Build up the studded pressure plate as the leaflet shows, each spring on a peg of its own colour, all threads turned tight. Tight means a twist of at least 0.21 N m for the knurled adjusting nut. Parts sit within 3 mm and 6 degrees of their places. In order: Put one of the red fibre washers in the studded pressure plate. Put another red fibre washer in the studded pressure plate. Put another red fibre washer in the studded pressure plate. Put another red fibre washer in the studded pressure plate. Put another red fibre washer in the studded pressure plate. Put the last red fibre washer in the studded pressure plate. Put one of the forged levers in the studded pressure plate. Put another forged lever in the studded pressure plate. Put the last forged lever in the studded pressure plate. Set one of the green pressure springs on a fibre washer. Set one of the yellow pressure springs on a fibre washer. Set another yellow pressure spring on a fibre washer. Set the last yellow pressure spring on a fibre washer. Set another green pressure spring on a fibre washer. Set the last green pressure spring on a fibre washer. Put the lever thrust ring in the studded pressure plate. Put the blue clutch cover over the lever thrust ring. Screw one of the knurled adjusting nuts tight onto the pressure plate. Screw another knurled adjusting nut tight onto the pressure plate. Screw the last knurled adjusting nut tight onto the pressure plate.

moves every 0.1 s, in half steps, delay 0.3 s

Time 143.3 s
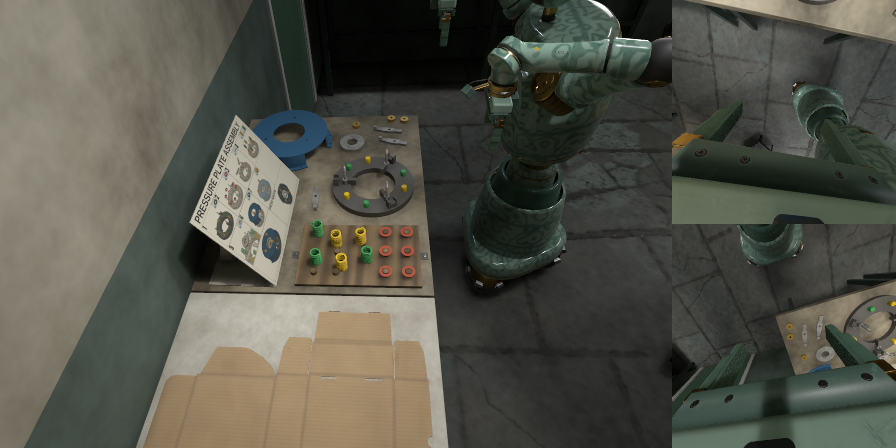C549 R570654574500600500486500401110e601614638 L590680480501600500513500599110e655617450

hold
B500502500
B501506501
R501500498 L501500498 B503511503
B504516505
B505522506
B506528507
R501498498 B507532508
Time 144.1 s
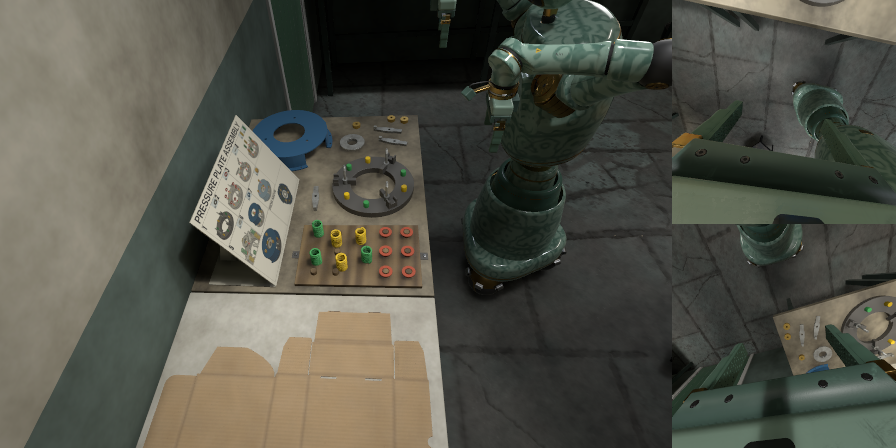C549 R568654569500600500487500401110e599614633 L589680475501600500512500599110e655617446

B508537509
B509542510
B510545511
L501500498 B510549513
B511553514
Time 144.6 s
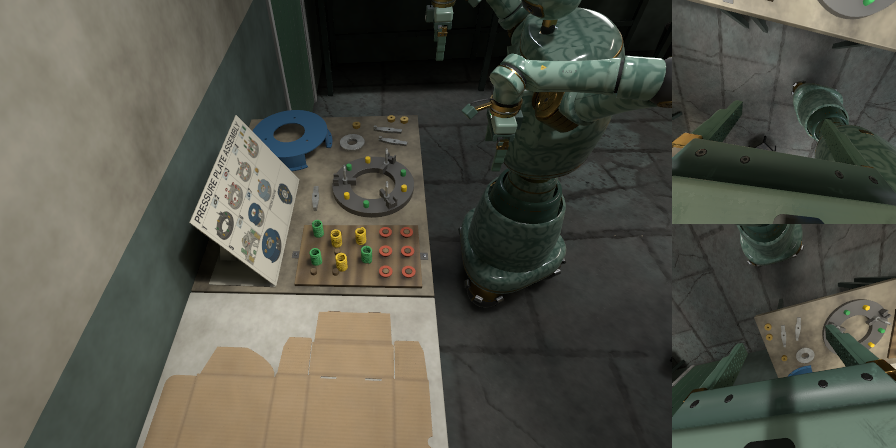C549 R561654548500600500490500400110e590614613 L586680455500600500509500600110e652617427

B512555514
B512558514
B513560515
B513561516
B513562516
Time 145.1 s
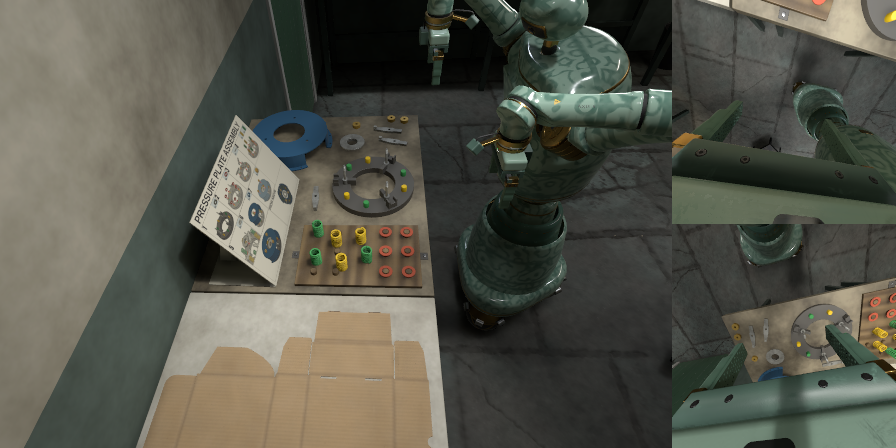C549 R553654513500600500496500400110e578614580 L582680422501600500504500600110e650617398

B513563516
B513563516
B513563516
B513561515
B513560515
